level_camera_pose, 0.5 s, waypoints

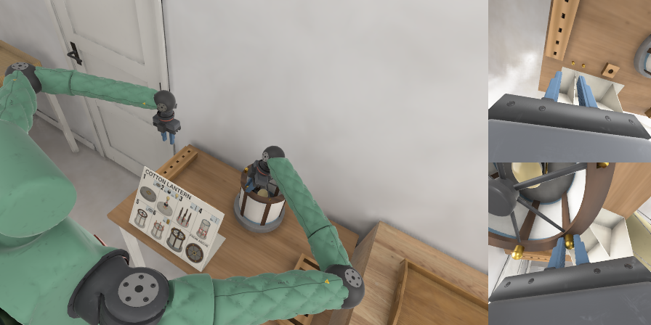R 130 964 755, -35 94 -2, 6 0 -100, 17. L -240 901 945, 0 100 0, 89 0 -45, 30. Base. Camera 1981, 8 73 68, 99 -11 0
R533741439465594498506500400017 L440725486500600500589500455030 B500500500

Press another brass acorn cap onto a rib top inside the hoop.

R532741438466594498506500400000
